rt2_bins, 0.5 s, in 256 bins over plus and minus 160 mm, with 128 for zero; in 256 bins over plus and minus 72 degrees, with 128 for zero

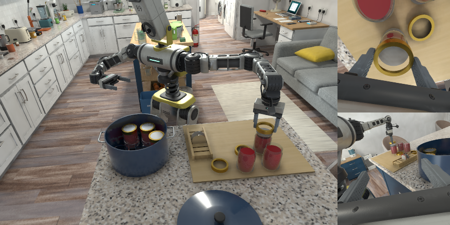R 298 -91 1129, -14 99 0, 99 14 1, 104. L 157 662 1052, 0 0 -100, 16 -99 0, 71. Base. Camera 1036 888 1664, -64 -56 -53, -63 78 -7

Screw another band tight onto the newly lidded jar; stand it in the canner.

0 128 128 128 128 128 128 15 128 128 110 128 128 128 113 128 128 128
